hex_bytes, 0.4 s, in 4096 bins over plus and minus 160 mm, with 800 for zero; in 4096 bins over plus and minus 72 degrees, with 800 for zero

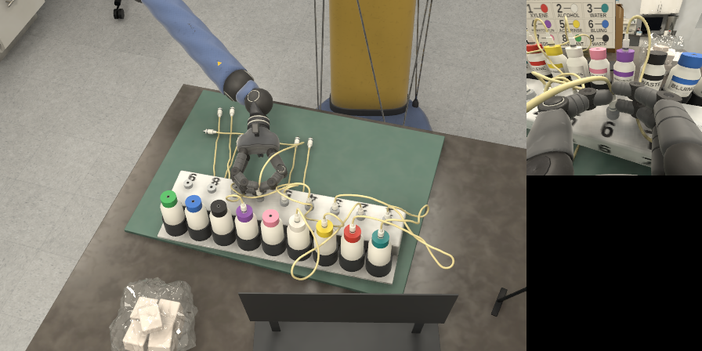R -133 1443 1155, -3 23 -97, -100 6 4, 0, tips 0 -14 159, 15 4 161, -15 13 161. Base. Camera 1548, -6 77 64, 100 8 0

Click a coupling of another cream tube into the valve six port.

78C80181D7F77E7800FFF800800800800800800800800800800800800
